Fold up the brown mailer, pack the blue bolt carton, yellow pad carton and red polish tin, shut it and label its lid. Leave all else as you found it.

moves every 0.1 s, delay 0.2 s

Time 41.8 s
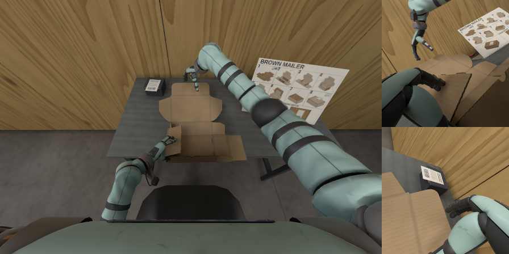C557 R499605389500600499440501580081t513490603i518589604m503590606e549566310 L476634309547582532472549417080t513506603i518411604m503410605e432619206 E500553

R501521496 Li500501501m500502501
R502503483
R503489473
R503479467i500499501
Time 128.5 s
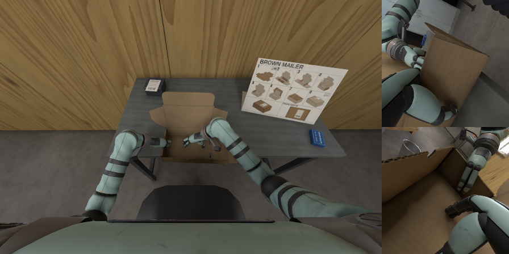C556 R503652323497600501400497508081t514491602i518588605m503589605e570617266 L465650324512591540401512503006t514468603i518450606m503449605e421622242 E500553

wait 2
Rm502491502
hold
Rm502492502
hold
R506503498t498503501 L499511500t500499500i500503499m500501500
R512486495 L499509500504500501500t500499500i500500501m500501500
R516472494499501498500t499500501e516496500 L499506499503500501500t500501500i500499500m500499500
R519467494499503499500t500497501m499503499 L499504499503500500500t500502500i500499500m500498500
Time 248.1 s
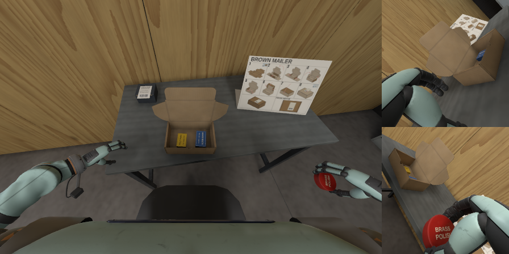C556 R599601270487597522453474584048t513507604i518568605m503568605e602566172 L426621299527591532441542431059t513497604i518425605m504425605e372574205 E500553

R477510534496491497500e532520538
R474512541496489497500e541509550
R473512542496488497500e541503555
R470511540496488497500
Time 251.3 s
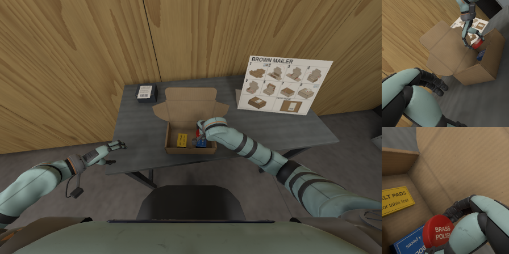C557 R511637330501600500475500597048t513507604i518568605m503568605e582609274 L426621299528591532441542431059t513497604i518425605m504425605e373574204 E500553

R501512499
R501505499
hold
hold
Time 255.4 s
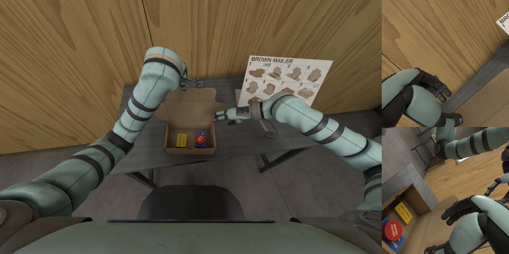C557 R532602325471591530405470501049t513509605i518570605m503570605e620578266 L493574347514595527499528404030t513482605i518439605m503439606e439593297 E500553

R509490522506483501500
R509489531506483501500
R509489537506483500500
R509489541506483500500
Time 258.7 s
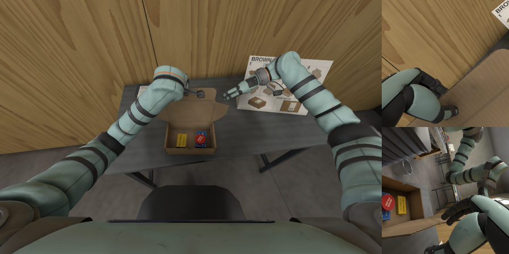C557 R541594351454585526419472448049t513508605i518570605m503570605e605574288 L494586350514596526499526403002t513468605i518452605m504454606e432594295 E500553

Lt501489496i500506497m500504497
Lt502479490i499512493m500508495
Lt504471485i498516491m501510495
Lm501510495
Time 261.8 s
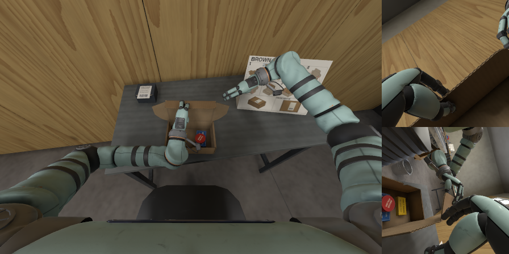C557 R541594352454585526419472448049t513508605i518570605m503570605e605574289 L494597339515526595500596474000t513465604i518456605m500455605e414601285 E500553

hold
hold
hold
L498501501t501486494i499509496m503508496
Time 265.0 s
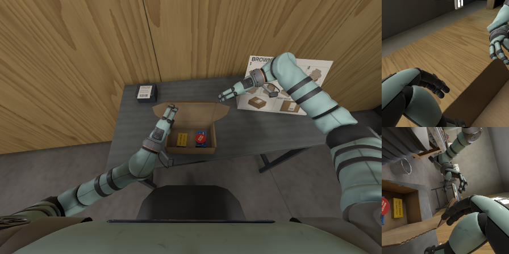C557 R536593349454585527419472449049t513508605i518570605m503570605e606575288 L481592324535533587470593477048t512491604i518430605m504430605e391606249 E500553

L480496497494513511500
L481496497493513512500
L481497497493513512500
L481496497494513511500
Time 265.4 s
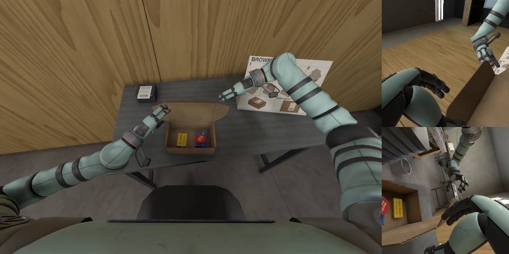C557 R536593349454585526419472449049t513508605i518570605m503570605e606575288 L472591323545549575449583476048t512491604i518430605m504430605e374584253 E500553

L481496497494513511500
R500498498 L482496497493513512500
L482497497493513512500
L482497497494513511500
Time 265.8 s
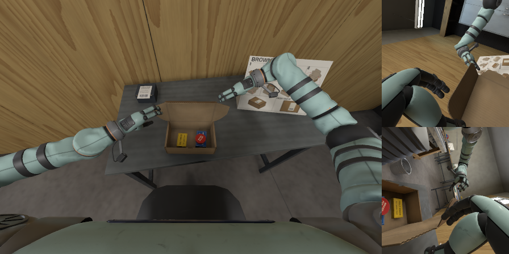C557 R536593349454585527419472449049t513508605i518570605m503570605e606575288 L464591321548564560431570481048t512491604i518430605m504430605e366564252 E500553

L484497499494513511500
L486497503494513511500
L491498508496514511500
L495499513499515510500
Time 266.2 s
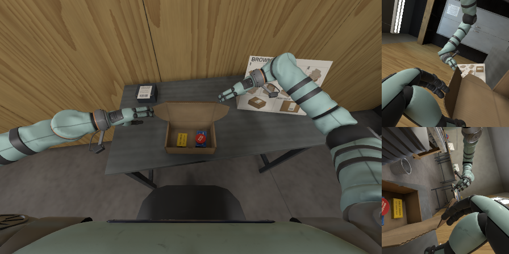C557 R536593349454585527419472449049t513508605i518570605m503570605e606575288 L457590321546577544417555490048t512491604i518430605m504430605e365557252 E500553

L499500518502516508500
L503501522504517506500
L506501525505517506500
L508501527505516506500
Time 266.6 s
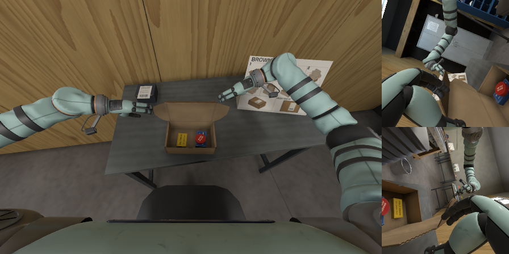C557 R536593349454585527419472449049t513508605i518570605m503570605e606575288 L456591329546582534411545513048t512491604i518430605m504430605e369560263 E500553

L509501528505516506500
L509501529505517506500
L509500529505517507500
L508500527506515506500
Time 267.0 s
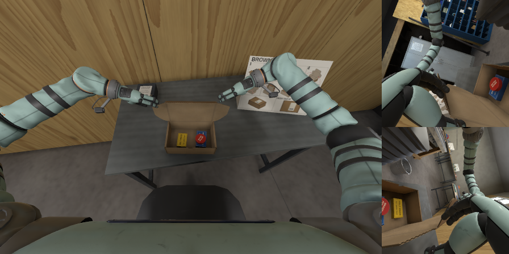C557 R536593349454585527419472449049t513508605i518570605m503570605e606575288 L459593342547583528415535539048t512491604i518430605m504430605e379563281 E500553

L505500516504509504500
hold
L500498498
hold
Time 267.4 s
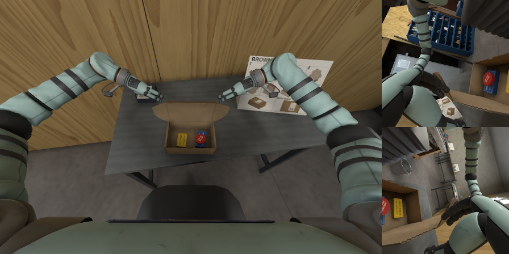C557 R536593348454585526419472449049t513508605i518570605m503570605e605575287 L461593349547585525420528553048t512491604i518430605m504430605e387562290 E500553

L500498499500500500500
L500499500
R501499500
hold
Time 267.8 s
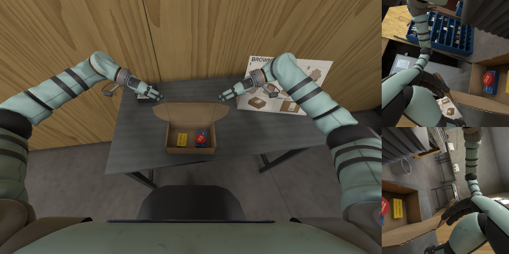C557 R536593349454585527419472449049t513508605i518570605m503570605e606575288 L462593349546585526420528553048t512491604i518430605m504430605e387561291 E500553

L500498498
hold
hold
hold
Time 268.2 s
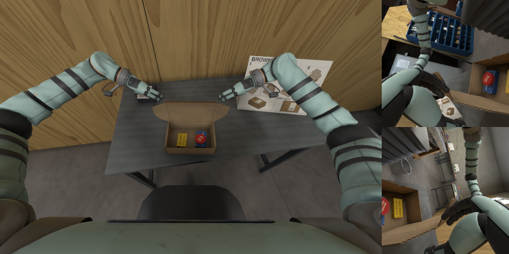C557 R536593349454585527419472449049t513508605i518570605m503570605e606575288 L461593349546585526420528553048t512491604i518430605m504430605e387561290 E500553

R499515499500499500500 L502515499500501499500
R497530499499498501500t500502500i500497500m500497500 L503530499499502499500t500497500i500503500m500503500
R497533500499498502500i500498500m500499500 L502533500499502498500i500502500m500501500
R498529500499499502500t500509499i500494500m500497500 L502529499499501498500t501490500i500505500m500503500
R498519498498501500500t500503500i500498500 L502519498498499500500t500499500i500501500m500501500
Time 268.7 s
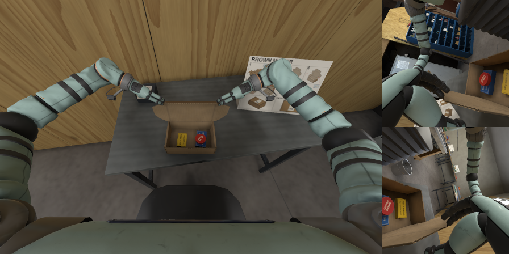C557 R535602349453585525420470448047t513509605i518569605m503569605e603581287 L462602349548584524422529555046t513490604i518431605m504431605e390567291 E500553

R499507496497504498500t500505500i500496500m500497500 L501508497497497502500t500494500i500505500m500503500
R499501495497506498500t500510498i500492499m500494499 L501501495497495502500t500499500i500502500
R500500495497508500500t501518497i500488498m500492499 L501499494497492501500t500497500i500505500m500505500
R500499494497512501500t501514497m500494499 L500499495497488499500m500505500
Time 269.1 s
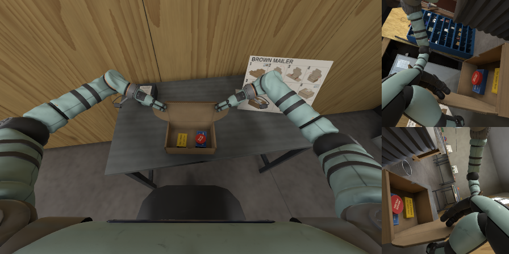C557 R534610348454586523418469451038t513515605i518565605m503566605e602583285 L463610349547585522420531551037t513485604i518435605m504433605e390570290 E500553

R499499493497515502500t501505499i500496499m500494499 L500499494497486498500t500495500i500504500m500501500
R499499492498516502500t501503500i500498500m500493499 L501499492498485498500t501489498i500507498m500502499
R499500491499516502500t502505499i500498500 L501500492499484498500t501484496i500510498m500504499e488508482
R497500490502517501500t503508498i500497499 L503500491502483498500t501492498i500504499m500502499e487508480
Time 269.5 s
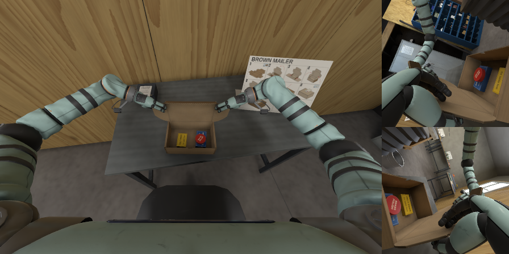C557 R534610346457586528411466469021t512524603i518554604m504562605e607586278 L463610347544586526412534534030t513482604i518440605m504437605e385571284 E500553

R497501490504517501500t504510497i500496499m500494498 L504500490504483499500t501495499i500502500m500504500
R496501489505515502500t504510497m500494498 L505500489505485499500t502495499i500501500m500505499
R495501489506513502500t504512497i500495499m500491498 L505501489506487498500t503492498i500503499
R494501489506509501500 L506502489506490498500t503490497i500504499
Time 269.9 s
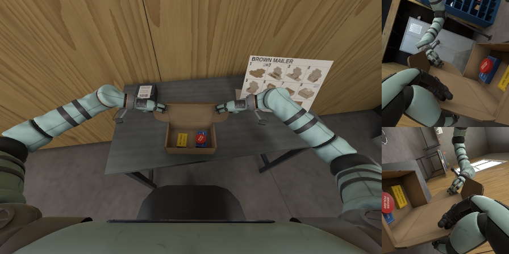C557 R533610343464584541407465491016t512527602i518551603m504560605e612589269 L464610344537584539407535512021t511476603i518446604m504438605e379572276 E500553

R494502489506506501500i500496499m500492498 L506502488506493499500t503488497i500504499m500504499
R493503489507506501500t502510497i500497500m500492498e500509486 L507503488507495500500t503488497i500503499m500504499
R492503489508505500500i500497500 L508503489508496501500t502490497
R490503489510504497500t502508498m500494499 L511503489510496503500t502489497i499504499m500505499
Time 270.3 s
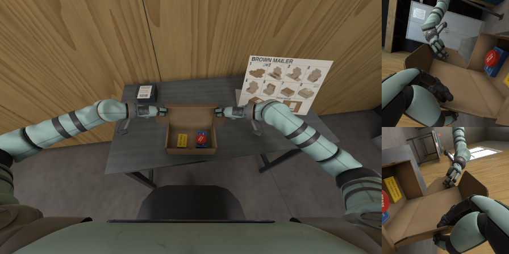C557 R531611339469579553407464500006t513531602i518546602m504555604e613593262 L466611340532579552407536503012t512471602i518451603m504442604e376570272 E500553

R489504490512504494500t502508498i500496499m500494499 L513503489512496505500i499504499
R489504491512504493500i499495498 L512503490513496506500i500504500m500504500
R489504491511504493500t502509497i499493498m500496499 L510503492512496506500t501492497i500504499m500503500
R493502494507503495500 L506502496507496504500t501492497i500505499m500503500
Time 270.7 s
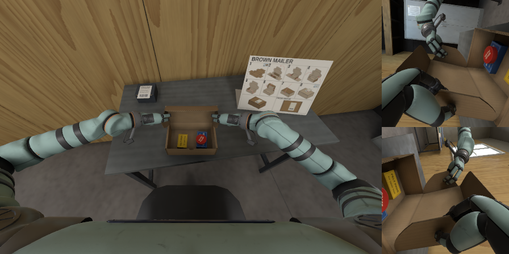C557 R527613335477571567405469501000t513534602i518545603m504549603e609600256 L470613336525571566405531503002t513465601i517454602m504447603e378582267 E500553

R498500498503501498500t502510497i500492497 L502500499503498502500t501491497i500506499m500503500
Rt502511496m500499500 Lt501490497i500506498
Ri500491496 Li500507498m500502500
Rm500498500 Lt501489496m500502500
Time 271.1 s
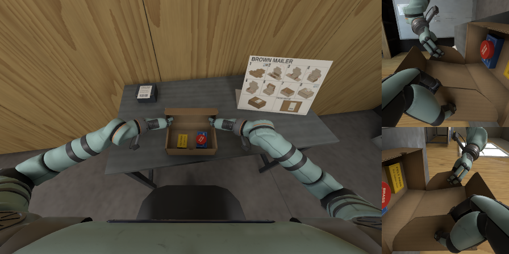C557 R525613334484566574403474502000t513534602i517545603m504547603e606604254 L472613335520565573404527502000t514465602i517454603m504450603e381588264 E500553

R499502497502500499500 L501502498502500501500t501488495i499508497m500503499
R499506492508499497500i499490496 L502506492508499504500e508521484
R500509488513499495500 L503509487513498505500i499509496e515534470
R500511487515500495500 L503511486516498505500m500502500e520538461
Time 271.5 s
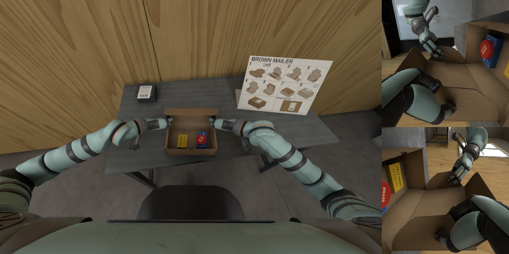C557 R525614333484563576403475501000t513534602i517545603m504546604e605606250 L472614334519563575403525503000t513465602i517454604m504452603e382592260 E500553

R500512487516500496500 L502512486517498504500m500501500e523536455
R501514488517499498500 L500514488516499503500e521528457
R502515489517499499500t502512496i501489495 L498515489517500501500t501487495e515518463
R503516491517500500500 L497517491517500500500e510511469
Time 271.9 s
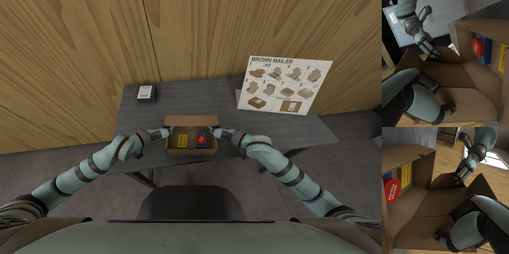C557 R525618328487545588402481495000t513534602i516544604m504546604e604609238 L473618328514544588402519506000t513465602i516454604m504453603e390606243 E500553

R503517492517500501500 L497518492517499499500
R503519493516501502500 L497519494516498498500
R502519495514502502500 L498519496514498498500
R501512498508501501500 L499511498508498499500
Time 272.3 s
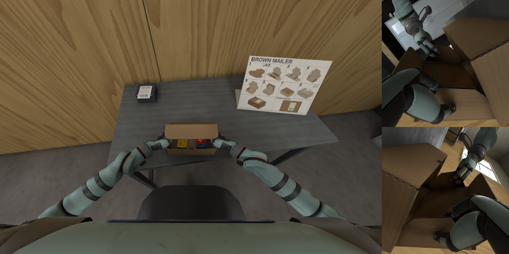C556 R526624325486520597402481490000t513533603i519543603m504546604e604609231 L472624325514520597402519510000t513464602i516454604m504452604e394610232 E500553

L500504500
R500501501
hold
hold
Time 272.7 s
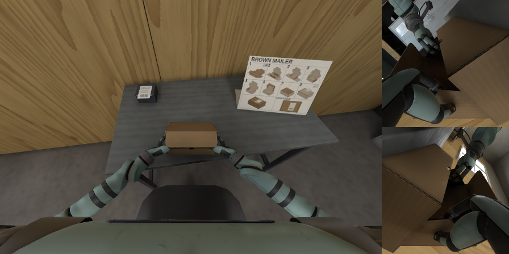C556 R527628324487510599402481489000t513533603i520543603m504547604e603610230 L472628324512510599402519510000t512464602i516454604m504451604e396612230 E500553

Rt501507498i498495498m500499500 Lt501493498i500505499m500501500
Rt500499500i500499500m500499500 Lt500501500i500501500m500501500
Ri500501500m500501500 Li500499500m500499500
Rt500499500i501502500m500502500 L500499500t500501500i500498500m500498500
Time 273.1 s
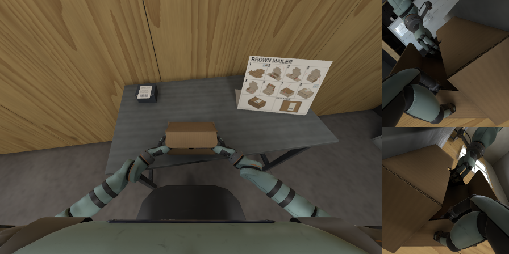C556 R527628324487510599402481490000t513532603i519543604m504547604e603610230 L472628324512510599402519510000t512466603i516454604m504451604e396612230 E500553

Rt500498500i501502500m500503500 L500499500t501501500i500497500m500497500
Rt501498500i501503500m500503500 Lt501502500i500497500m500496500
Rt501490500i500510501m500509500 Lt501511501i500490501m500491501
Rt501482500i501517501m500513500 Lt501520500i501484501m500486501
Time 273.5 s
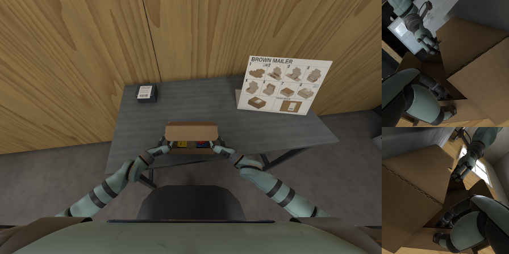C557 R527628324487511599402481490006t512529604i520546604m504550604e603610230 L471628324512510599402519510006t511469603i516452604m504448604e396612229 E500553

Rt500480500i499521501m500515501 Lt501524500i501480501m500485501
Rt500481500i499521501m500518501 Lt500521500i501480500m500484501
Rt500483501i497520501m500520501 Lt500518500i500480500m500481500
Rt500487501i498517500m500518500 Lt500514501i500485500m500483500
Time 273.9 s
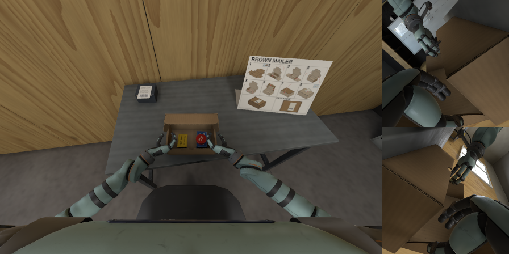C557 R527628324487511599402481490045t513510604i520568605m504567605e603610230 L471628324512510599402519510048t513492604i517431605m504431605e396612230 E500553

Rt500490500 Lm500490499
Lt500504500
hold
hold
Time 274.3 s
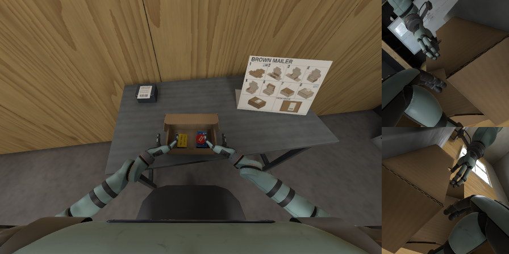C557 R527628324487511599402481490077t513495605i518584605m504584605e603610230 L471628324512510599402519510077t512505605i517416605m504416605e396612230 E500553

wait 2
Le496498504
hold
Le493495508
hold
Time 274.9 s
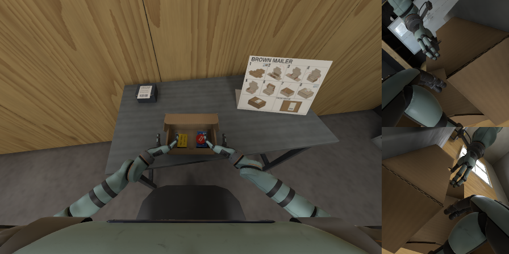C557 R527628324487511599402481490077t513494604i518584605m504584605e603610230 L471628324512510599402519510077t512506605i517416605m504416605e395611230 E500553

Le490493511
Le487491516
Le487489518
R500498499 L500498499e486486521
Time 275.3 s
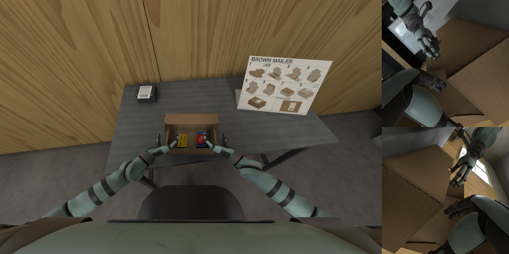C557 R527628324487511599402481490077t513494604i518584605m504584605e603610230 L471628324512510599402519510077t512506605i517416605m504416605e391608236 E500553

R504496489 L496496489e483483512
R510494477 L490494478e483484494
R513492474499501500500 L488493474499501500500e485486484
R513492477498501499500 L488492477498500500500e487487482
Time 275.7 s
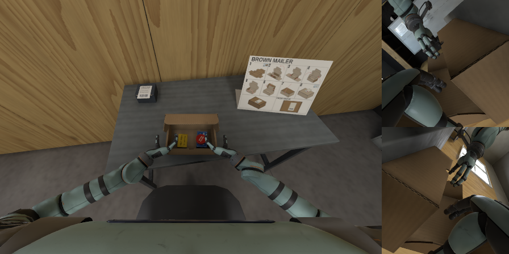C557 R529627319487511599402481490077t513494604i518584605m504584605e605608225 L469627319512511599402519510077t512506605i517416605m504416605e384601238 E500553

R513492487493500499500 L487492487493499501500
R513490497488500498500 L487490496488499502500e493491482
R514489502485501497500 L488488501486500502500e484480503
R515488504484501497500 L488487503484500502500e474462531
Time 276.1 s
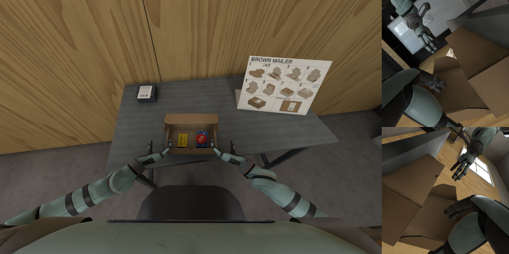C556 R535624313488522597402482492077t513494604i518584605m504584605e610603220 L463624314511522597402518507077t512506605i517416605m504416605e379596231 E500553

R515487505482501497500 L485488505482499503500e473451541
R515487505482501497500 L484489505481499504500
R516487505482501497500 L484488504481499504500
R516487506482501497500 L485488504482498503500
